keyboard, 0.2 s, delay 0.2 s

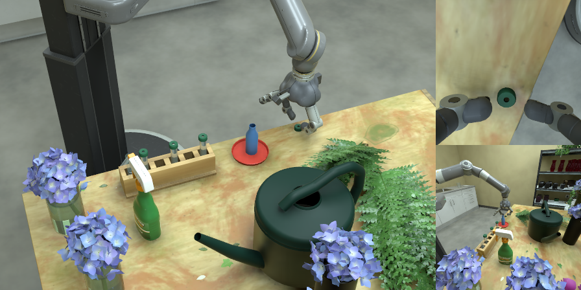R 222 1355 1423, 0 100 0, -57 0 82, 33, tips 0 -29 158, 30 125 157, 0 27 160, -30 122 159. Camera 1378, 0 71 70, 100 0 0

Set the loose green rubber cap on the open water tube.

> a1 f6 s1
